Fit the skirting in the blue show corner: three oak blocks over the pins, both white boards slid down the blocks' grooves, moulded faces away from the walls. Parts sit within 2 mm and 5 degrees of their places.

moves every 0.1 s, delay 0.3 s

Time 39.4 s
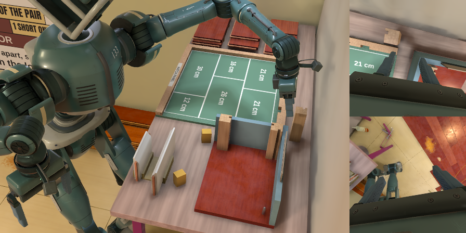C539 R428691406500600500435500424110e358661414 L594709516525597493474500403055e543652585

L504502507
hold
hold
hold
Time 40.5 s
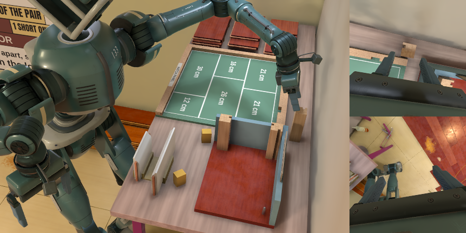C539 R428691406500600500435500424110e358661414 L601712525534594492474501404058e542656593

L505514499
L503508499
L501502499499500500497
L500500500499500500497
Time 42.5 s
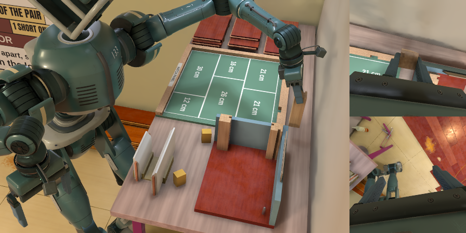C539 R428691406500600500435500424110e358661414 L599700519533594492474500403035e542651588

L474471466e496479475
L474480460e496480470
L474490456e497484466
L475497454e497489463
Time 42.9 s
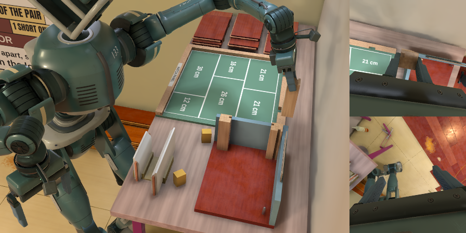C539 R428691406500600500435500424110e358661414 L588683510533594491474500404035e541644583

L475500452e496491460
L475500451499500499500e494493459
L476501452e493495458
L477503452e491498457
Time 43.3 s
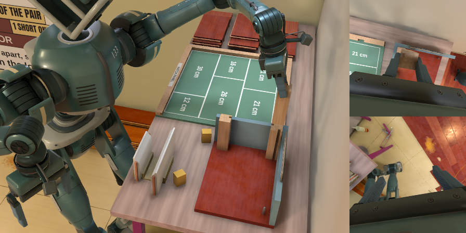C539 R428691406500600500435500424110e358661414 L577677492533594492474501404035e539637568

L480510453e490501456
L484520455
L490530459
L496537464
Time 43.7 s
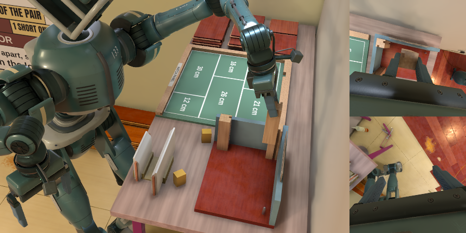C539 R428691406500600500435500424110e358661414 L567678471534594491474500403035e536634550

L500542469
L501542473
L502537477e495521477
L501530481e494517481
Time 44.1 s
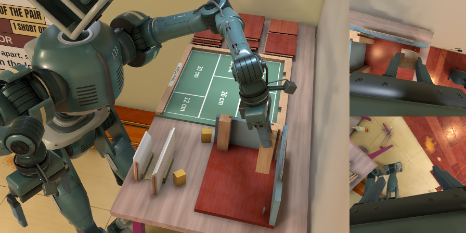C539 R428691406500600500435500424110e358661414 L562690454534594491474500403035e533640533

L501522488e496512488
L501516495
L500508498
hold
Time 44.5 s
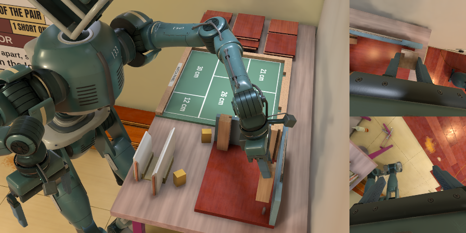C539 R428691406500600500435500424110e358661414 L562705443534594491474500404035e531650523

L500499500
hold
hold
hold
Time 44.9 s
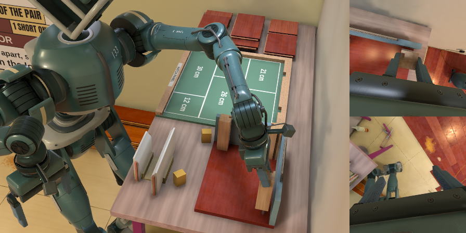C539 R428691406500600500435500424110e358661414 L562710442534594491474500404035e530652521

L501500500
L503501499
L504503498
L504504498
L503504498
L501504499
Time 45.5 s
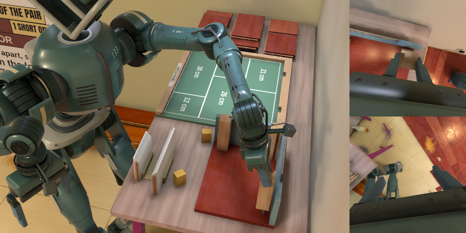C539 R428691406500600500435500424110e358661414 L563710442534594491474500404035e530653520

L500504500
L500504500
L500506500501500500500
L500507500
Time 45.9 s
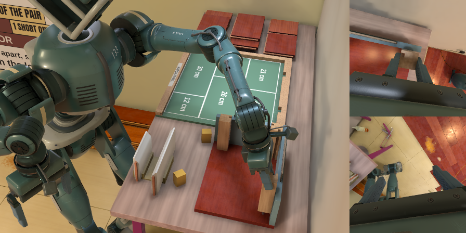C539 R428691406500600500435500424110e358661414 L564712441534594491474500404035e530654520

L500509500
L501511500
L501512500
L501512500
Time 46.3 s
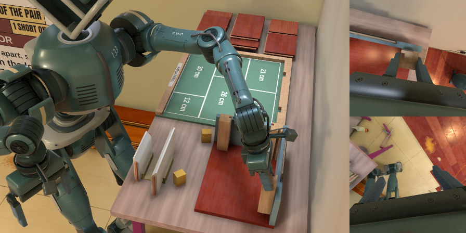C539 R428691406500600500435500424110e358661414 L564713441534593491474500404035e530654519

L501513500
L501515500
L501516500
L501517500
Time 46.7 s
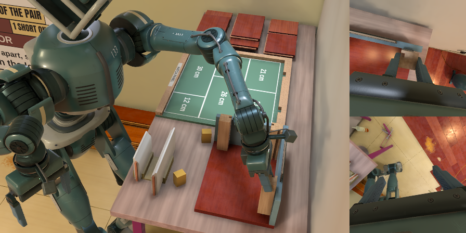C539 R428691406500600500435500424110e358661414 L564714441535593491474500404035e530655519

L501517500
L501517500
L501516500
L501516500
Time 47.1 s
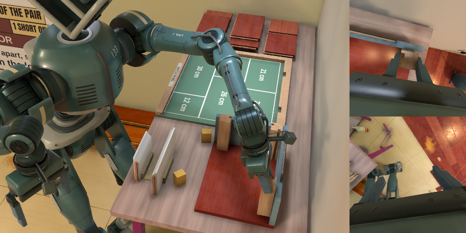C539 R428691406500600500435500424110e358661414 L564716441535593491474500404035e530656519

L501516500
L501516500
L501517500
L501518500
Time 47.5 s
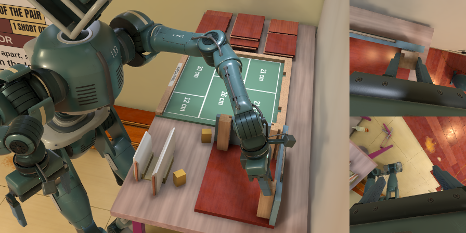C539 R428691406500600500435500424110e358661414 L564718441535593491474500404035e531657519

L501519500
L501520500
hold
hold
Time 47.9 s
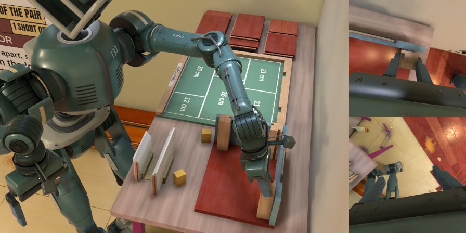C539 R427691406500600500435500424110e358661414 L564719441535593491474500404035e531658519

L500513500
L500507500e499498501
L500504500
L500502500501500501513
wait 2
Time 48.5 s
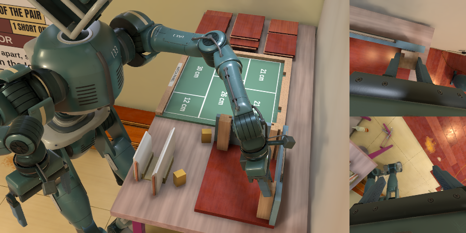C539 R428691406500600500435500424110e358661414 L564719441535593491474500404035e531657519

hold
hold
hold
L500491500
